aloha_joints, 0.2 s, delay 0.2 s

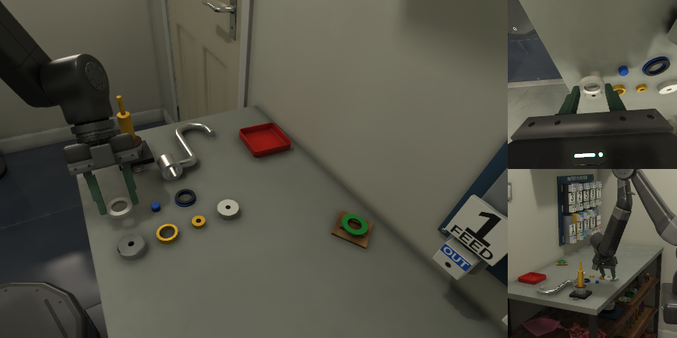R joints 15 48 112 -57 37 -37, 421 -251 50, -15 -48 -87, 96 -29 0, 45. Torso joints 452. Base. Camera 300 -671 481, 58 48 -66, 68 -73 7
[0.266, 0.831, 1.947, -0.997, 0.638, -0.646, 0.41, 0.452, 0.000, 0.000, 0.000]

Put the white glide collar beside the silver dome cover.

[0.284, 0.912, 1.954, -1.123, 0.585, -0.515, 0.38, 0.452, 0.000, 0.000, 0.000]
